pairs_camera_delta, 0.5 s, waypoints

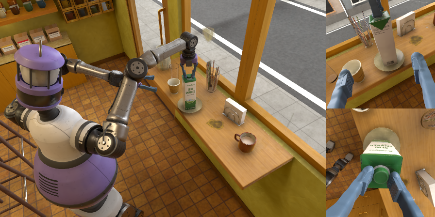R 143 -186 1245, 9 70 71, 99 -3 -10, 25. L -55 -141 1271, 95 10 31, 16 69 -71, 99. Camera 1013, -9 -70 -71

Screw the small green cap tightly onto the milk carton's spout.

R: grip=+35 | L: position x=+0 y=+0 z=+0
